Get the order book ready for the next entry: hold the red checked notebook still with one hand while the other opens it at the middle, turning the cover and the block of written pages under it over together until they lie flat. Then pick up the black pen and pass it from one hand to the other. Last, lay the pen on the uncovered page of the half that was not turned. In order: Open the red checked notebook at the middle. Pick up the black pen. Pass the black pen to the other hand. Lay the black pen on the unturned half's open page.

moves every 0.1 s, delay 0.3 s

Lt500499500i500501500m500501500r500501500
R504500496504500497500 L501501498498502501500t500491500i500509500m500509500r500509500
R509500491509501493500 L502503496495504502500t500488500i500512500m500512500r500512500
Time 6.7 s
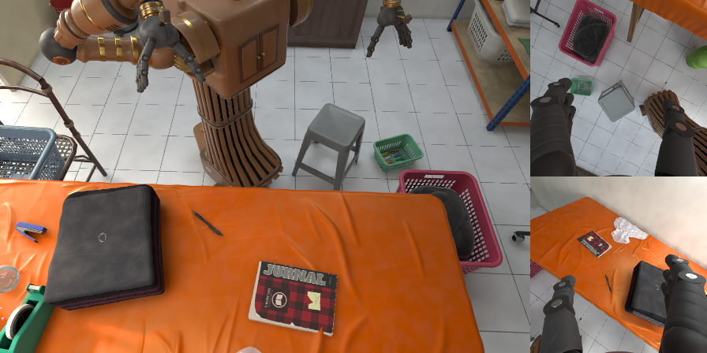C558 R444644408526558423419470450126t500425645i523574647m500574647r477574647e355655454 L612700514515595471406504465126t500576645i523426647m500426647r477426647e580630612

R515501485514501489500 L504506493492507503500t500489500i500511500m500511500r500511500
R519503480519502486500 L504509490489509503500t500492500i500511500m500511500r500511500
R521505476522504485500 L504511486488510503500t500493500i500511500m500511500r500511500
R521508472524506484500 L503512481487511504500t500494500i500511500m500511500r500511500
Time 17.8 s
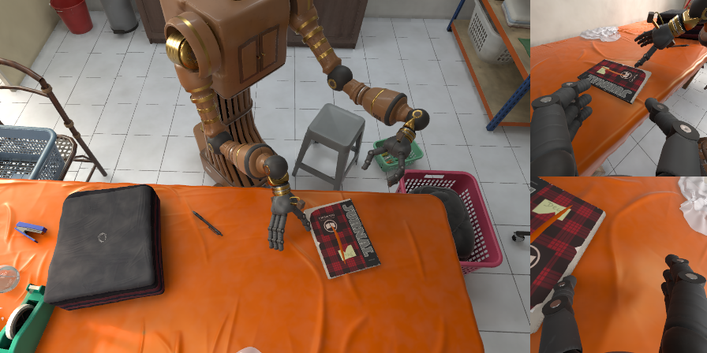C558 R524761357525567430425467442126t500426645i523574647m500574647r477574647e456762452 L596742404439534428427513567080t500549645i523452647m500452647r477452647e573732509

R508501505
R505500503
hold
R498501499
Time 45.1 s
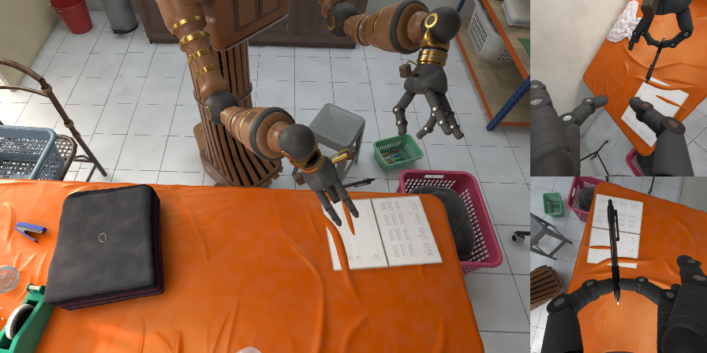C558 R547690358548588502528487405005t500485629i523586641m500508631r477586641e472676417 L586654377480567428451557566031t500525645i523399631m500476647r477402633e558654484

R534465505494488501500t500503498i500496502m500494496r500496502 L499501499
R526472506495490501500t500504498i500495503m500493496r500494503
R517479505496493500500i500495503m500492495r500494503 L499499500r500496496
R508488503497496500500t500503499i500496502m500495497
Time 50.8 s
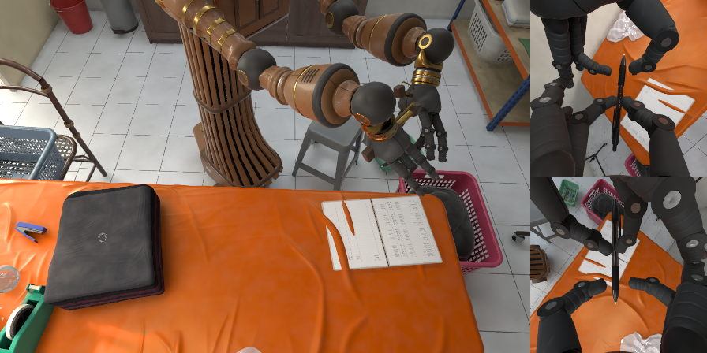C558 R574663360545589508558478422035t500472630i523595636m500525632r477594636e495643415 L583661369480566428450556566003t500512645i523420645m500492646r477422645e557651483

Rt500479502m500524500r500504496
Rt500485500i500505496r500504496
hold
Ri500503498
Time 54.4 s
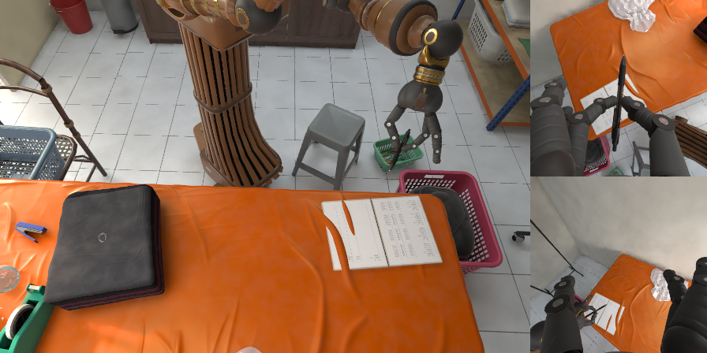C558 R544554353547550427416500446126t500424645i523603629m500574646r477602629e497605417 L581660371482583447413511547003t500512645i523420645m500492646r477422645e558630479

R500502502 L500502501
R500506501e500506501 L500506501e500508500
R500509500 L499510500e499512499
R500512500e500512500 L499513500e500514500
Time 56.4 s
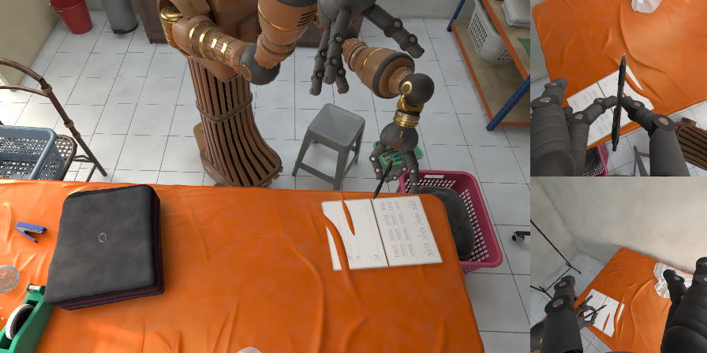C558 R544591353547550427416500446126t500424645i523603629m500574646r477603629e497644417 L581697371482583447413511547003t500512645i523420645m500492646r477422645e558668479

R500522501e501522500 L500521501e500523500
R500522501e500523500 L500522500e500523500
R500522500e500522500 L500522500e500523500
R500522500e500522500 L499522500e500523500
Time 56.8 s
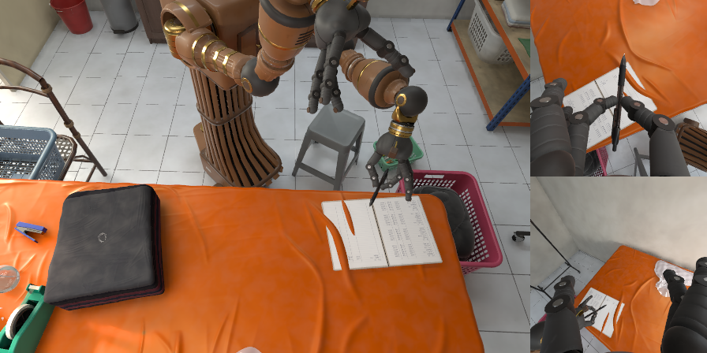C558 R544601353547550427416500446126t500424645i523603629m500574646r477603629e497653417 L581707371482583447413511547003t500512645i523420645m500492646r477422645e558678479

R499522500e500522500 L499522500e500523500
R499521501e500522500 L500521500e500522500
R499521501e500521500 L500521500e500522500
R500521501e500521500 L500521500e500522500
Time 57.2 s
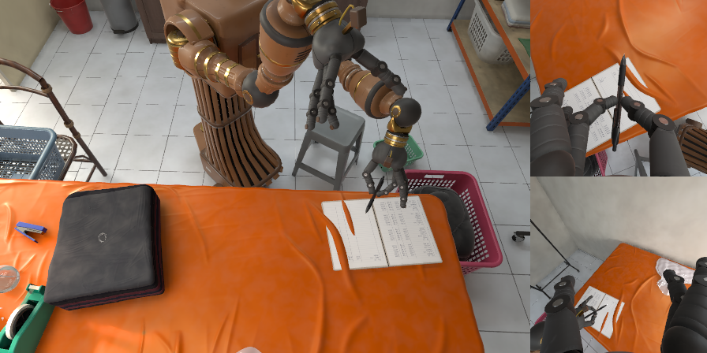C558 R544609353547550427416500446126t500424645i523603629m500574646r477603629e497661417 L581716371482582447413511547003t500512645i523420645m500492646r477422645e558686479

R500522500e500522500 L500522501e500523500
R500522500e500522500 L500522501e500523500
R500522500e500522500 L500522500e500523500
R500521501e500521500 L499521500e500522500
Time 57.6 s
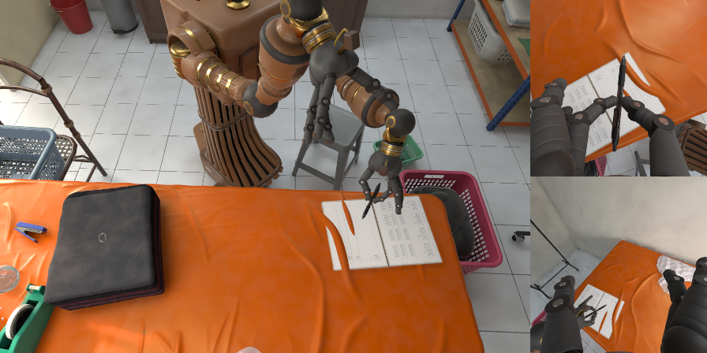C558 R544619353547550427416500446126t500424645i523603629m500574646r477603629e497671417 L581726371482582446413511547003t500512645i523420645m500492646r477422645e558696479

R499521501e500521500 L499521500e500522500
R499521501e500521500 L500520500e500522500
R500522500e500522500 L500521500e500523500
R500521500e500521500 L500522500e500523500
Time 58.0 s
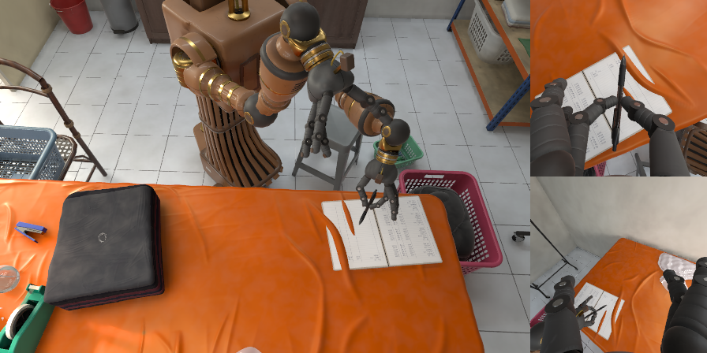C558 R544631353547550427416500446126t500424645i523603629m500574646r477603629e497683417 L581737371482583447413511547003t500512645i523420645m500492646r477422645e558708479

R500519500e500519501 L500520500e500521500
R499516501e499516501 L500516501e500518500
R499513501e500513501 L500512501e500515500
R499509501 L500509500
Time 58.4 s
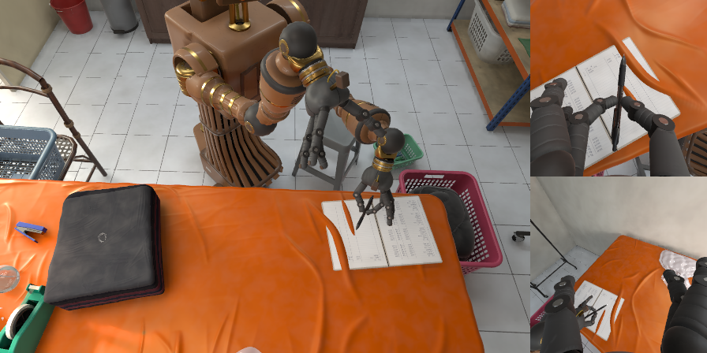C558 R544640353547550427416500446126t500424645i523603629m500574646r477603629e497693417 L581747371482583447413511547003t500512645i523420645m500492646r477422645e558718479

R500506501e500506500 L500505500e499506500
hold
R500501500
hold
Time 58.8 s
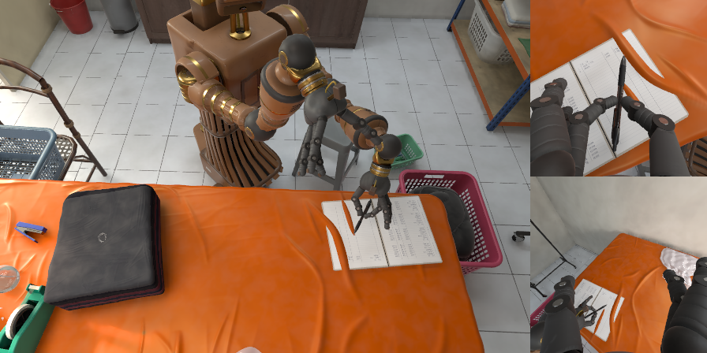C558 R544645353547550427416500446126t500424645i523603629m500574646r477603629e497697417 L581752371482583447413511547003t500512645i523420645m500492646r477422645e558722479

L499501501
hold
L500501500
L500505500
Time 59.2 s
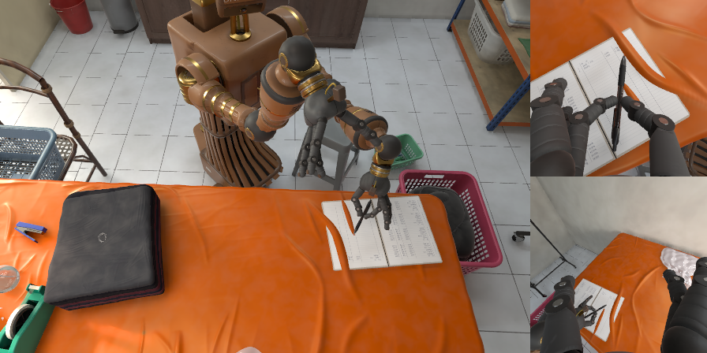C558 R544646353547550427416500446126t500424645i523603629m500574646r477603629e497697417 L581752371482583447413511547003t500512645i523420645m500492646r477422645e558722479

L500511501
L499517501
L500522500
L500520500
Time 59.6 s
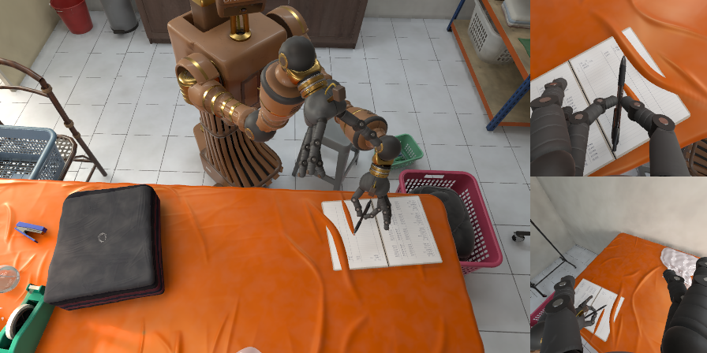C558 R544646353547550427416500446126t500424645i523603629m500574646r477603629e497697417 L581753371482583447413511547003t500512645i523420645m500492646r477422645e558723479

L500515500
L499511500
L499509501
L500507500
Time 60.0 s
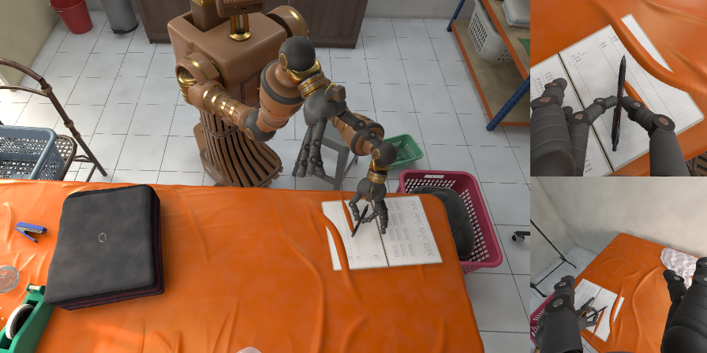C558 R544646353547550427416500446126t500424645i523603629m500574646r477603629e497697417 L581762371482583447413511547003t500512645i523420645m500492646r477422645e558729480

L500505500
hold
hold
hold
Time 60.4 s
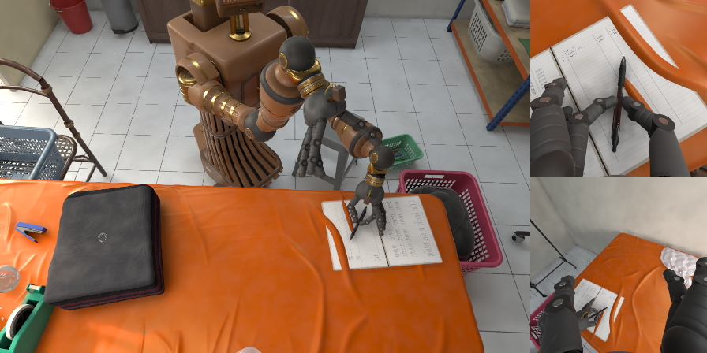C558 R544646353547550427416500446126t500424645i523603629m500574646r477603629e497697417 L581766371482582447413511548003t500512645i523420645m500492646r477422645e557732480

L500500500500500500500
hold
hold
hold
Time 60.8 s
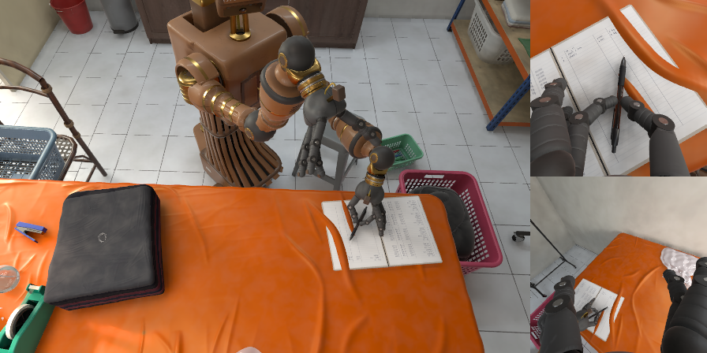C558 R544646353547550427416500446126t500424645i523603629m500574646r477603629e497697417 L581766371482582446413511547003t500512645i523420645m500491647r477422645e557732480

Lt500493497m500509496
Lt500498499m500503499
Lt500501500m500499500
Lt500503500m500498500
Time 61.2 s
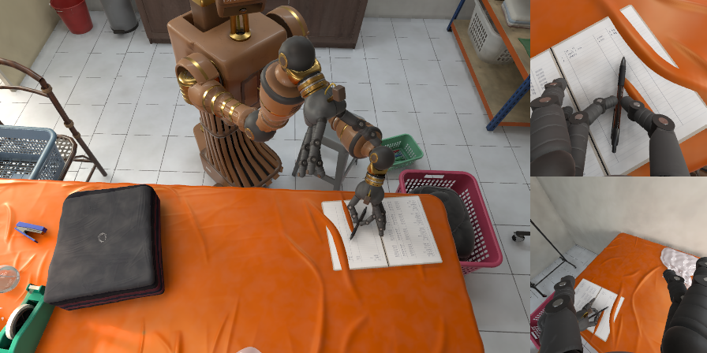C558 R544646353547550427416500446126t500424645i523603629m500574646r477603629e497697417 L581766371482582446413512547003t500512645i523420645m500491647r477422645e557732480

Lt500504500m500497499
Lt500505500i500499499m500496499r500498499
Lt500515501i500488493m500487500r500488494
Lt500527500i500484490m500480500r500483491
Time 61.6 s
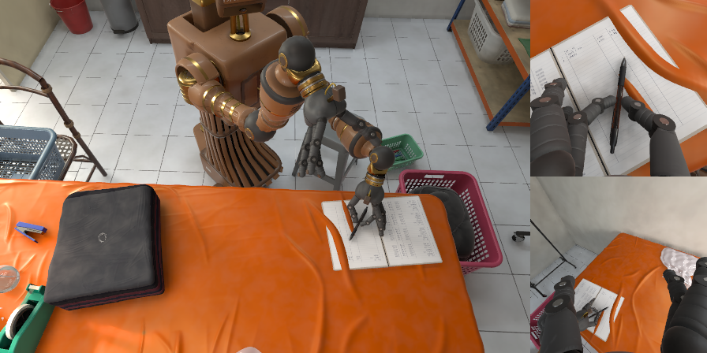C558 R544646353547550427416500446126t500424645i523603629m500574646r477603629e497697417 L581766371482582446413512547008t500513644i523420645m500488647r477422645e557732480

Lt500538498i500485490m500475500r500484490
Lt500545495i500488491m500473500r500489492
Lt500546492i500492494m500472500r500496496
Lt500546489i500494496m500475500
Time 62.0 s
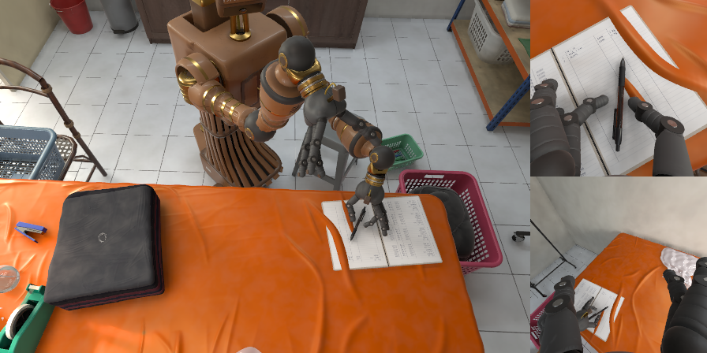C558 R544646353547550427416500446126t500424645i523603629m500574646r477603629e497697417 L581765371482582446413512547036t500528644i523409638m500474647r477408638e557732480

Lt500535490r500496497
Lt500519494i500499499r500495496
Lt500489506r500496497
Lt500479510i500498498r500496497
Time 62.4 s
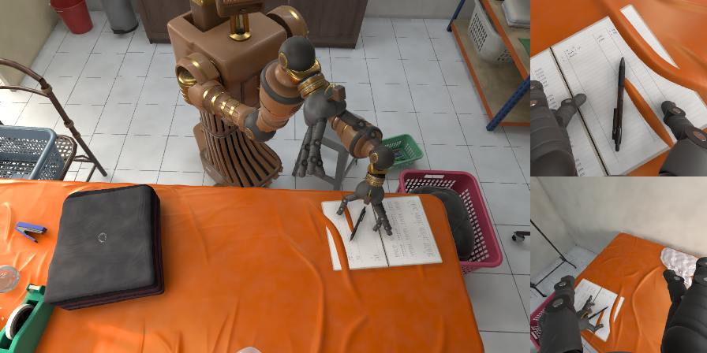C558 R544646353547550427416500446126t500424645i523603629m500574646r477603629e497697417 L581766371481582447413511547120t500578638i523398630m500441647r477405636e557732480

Lt500480509r500496496
Lt500484506i500497497
Lt500486505r500496496
Lt500486504r500497498
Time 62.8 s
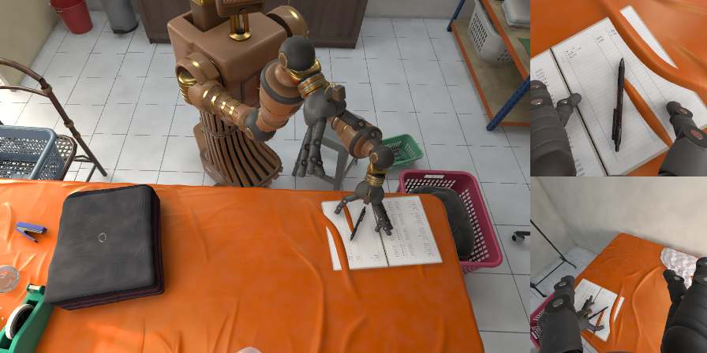C558 R544646354547550427416500446126t500424645i523603629m500574646r477603629e497697417 L580765371481582446413511548121t500576641i523400631m500437647r477400632e557732480

L502503499t500487504
L503500499t500487503r500497497
L504493500
L507472502499499499500r500499499
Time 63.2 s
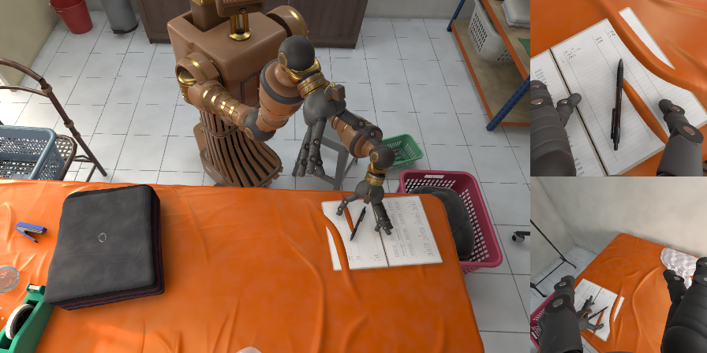C558 R544646354547550427416500446126t500424645i523603629m500574646r477603629e497697417 L580765372480582447413510548114t500569644i523400631m500437647r477399631e557731480

L512454503499497499500t500502500
L524454504498492498500t500506499
L537464504496488498500t500506498
L547476504494486497500
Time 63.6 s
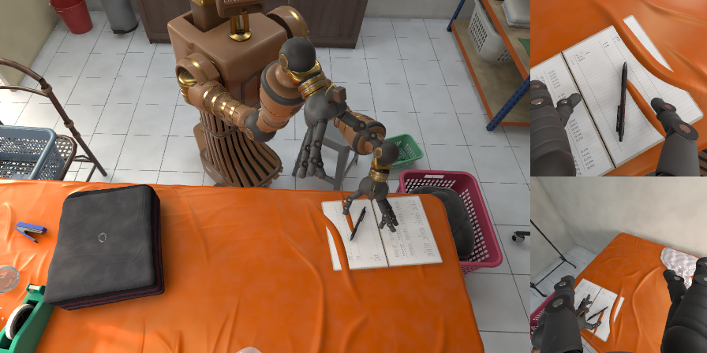C558 R544646353547550427416500446126t500424645i523603629m500574646r477603629e497697417 L583757372482582446412511546104t500558647i523400631m500437647r477397629e558729480

L551484505493485496500t500503499
L553489507492485495500
L553491508492486494500t500501500
L552495510492486494500
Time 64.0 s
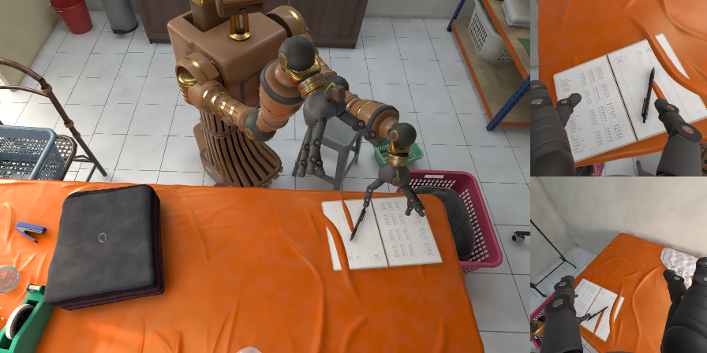C558 R544646353547550427416500446126t500424645i523603629m500574646r477603629e497697417 L601743373496579438406517528110t500564645i523400631m500437647r477397629e564721482

L553498510491485494500
L553502510491484495500
L553504511490484496500
L552508512489484496500
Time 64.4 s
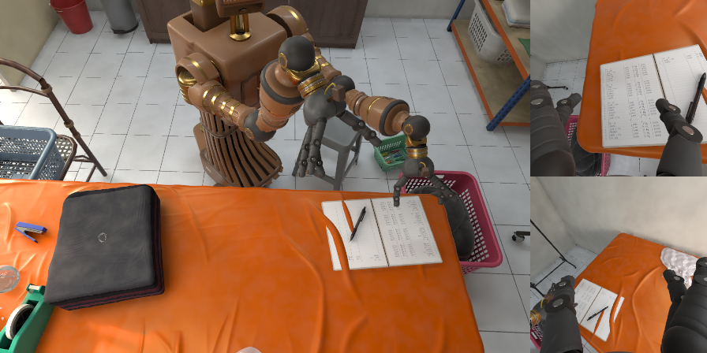C558 R544646353547550427416500446126t500424645i523603629m500574646r477603629e497697417 L625739376516570430404527504111t500566645i523400631m500437647r477397629e571724485

L550512512487484496500
L542518510486486497500
L531525508488489498500
L516525504493493499500
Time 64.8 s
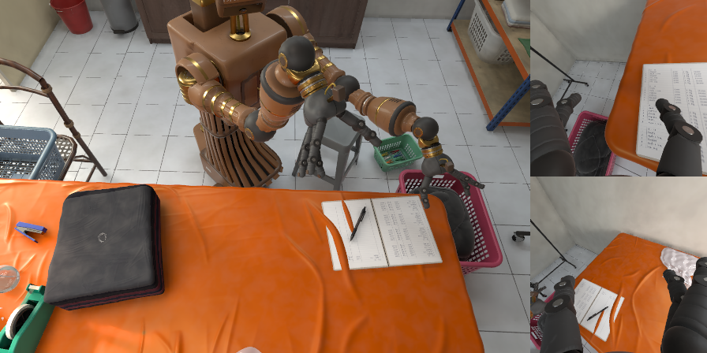C558 R544646353547550427416500446126t500424645i523603629m500574646r477603629e497697417 L652742381540555426409530473111t500566645i523400631m500437647r477397629e577729491

L504520502
L499511501
hold
hold
